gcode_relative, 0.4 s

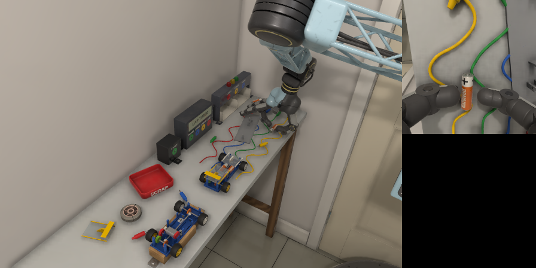R 635 -107 11, 20 2 -98, 97 12 20, 20, tips 0 -23 158, 30 125 157, 0 20 160, -30 125 157. Camera 140 865 730, 54 -61 -58, -74 -67 1

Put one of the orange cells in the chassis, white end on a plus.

G91 G1 X0.0 Y-0.1 Z0.0 A0.0 B0.0 C0.0 S9.3
M100 (thumb) 0.0 4.8 -0.1
M100 (middle) 0.0 -5.9 0.1
